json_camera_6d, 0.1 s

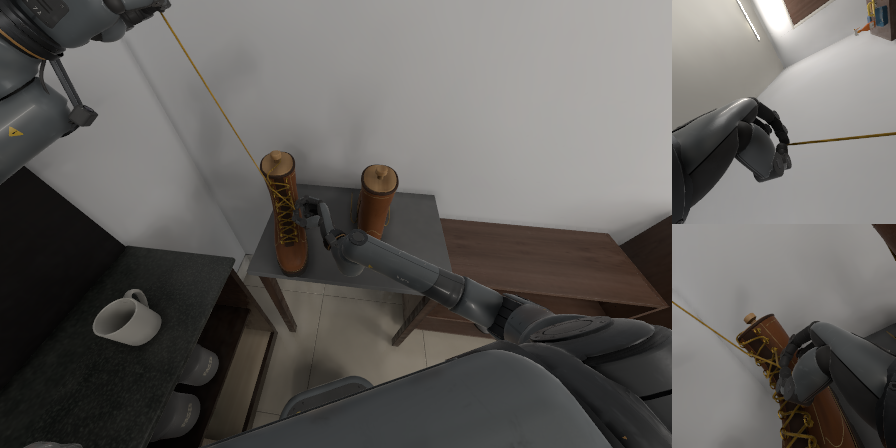R -120 -41 644, -96 -16 24, 26 -86 44, 0, tips 17 40 108, 24 51 109, 6 44 66, -13 42 58. L -241 -308 306, 47 -67 57, -77 0 64, 0, tips 17 -40 107, 24 -50 109, 6 -45 66, -13 -42 58. Base. Camera 630, 0 -65 -76
{"right": {"position": [-0.120, -0.041, 0.644], "rotation": [-0.136, -0.479, -0.867, 0.257, -0.862, 0.436], "gripper": 0.000, "thumb": [0.017, 0.040, 0.108], "index": [0.024, 0.051, 0.109], "middle": [0.006, 0.044, 0.066], "ring": [-0.013, 0.042, 0.058]}, "left": {"position": [-0.241, -0.308, 0.306], "rotation": [0.426, 0.742, 0.519, -0.772, -0.002, 0.636], "gripper": 0.000, "thumb": [0.017, -0.040, 0.107], "index": [0.024, -0.050, 0.109], "middle": [0.006, -0.045, 0.066], "ring": [-0.013, -0.042, 0.058]}, "base": [0.000, 0.000, 0.000]}

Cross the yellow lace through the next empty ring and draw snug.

{"right": {"position": [-0.120, -0.042, 0.642], "rotation": [-0.141, -0.482, -0.865, 0.281, -0.857, 0.432], "gripper": 0.000, "thumb": [0.018, 0.043, 0.106], "index": [0.024, 0.047, 0.107], "middle": [0.006, 0.044, 0.066], "ring": [-0.013, 0.042, 0.059]}, "left": {"position": [-0.240, -0.309, 0.305], "rotation": [0.424, 0.744, 0.516, -0.768, -0.007, 0.640], "gripper": 0.000, "thumb": [0.018, -0.043, 0.106], "index": [0.024, -0.046, 0.106], "middle": [0.006, -0.044, 0.066], "ring": [-0.013, -0.042, 0.058]}, "base": [0.000, 0.000, 0.000]}
